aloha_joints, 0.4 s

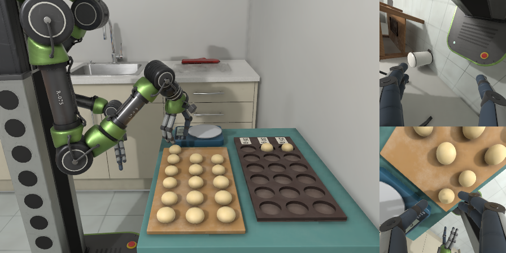R joints -18 -5 139 18 -97 159, 395 -86 927, 1 0 -100, -68 -73 0, 58, tips 0 -38 145, 12 37 146, -12 37 147. L joints -4 -52 126 0 -74 -71, 147 129 713, 16 -63 -76, -19 74 -65, 126, tips 0 75 145, 12 -74 147, -12 -74 147. Torso joints 577. Base. Camera 383 -1051 1351, 5 93 -38, 100 -6 -2
[-0.078, -0.913, 2.203, 0.008, -1.288, -1.243, 1.00, 0.000, 0.075, 0.145, 0.012, -0.074, 0.147, -0.012, -0.074, 0.147, -0.308, -0.090, 2.421, 0.315, -1.686, 2.772, 0.46, 0.000, -0.038, 0.145, 0.012, 0.037, 0.146, -0.012, 0.037, 0.147, 0.577, 0.000, 0.000, 0.000]

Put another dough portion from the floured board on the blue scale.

[-0.078, -0.913, 2.203, 0.008, -1.288, -1.242, 1.00, 0.000, 0.075, 0.145, 0.012, -0.074, 0.147, -0.012, -0.074, 0.147, -0.318, -0.137, 2.438, 0.316, -1.661, 2.776, 0.46, 0.000, -0.038, 0.145, 0.012, 0.037, 0.146, -0.012, 0.038, 0.147, 0.577, 0.000, 0.000, 0.000]
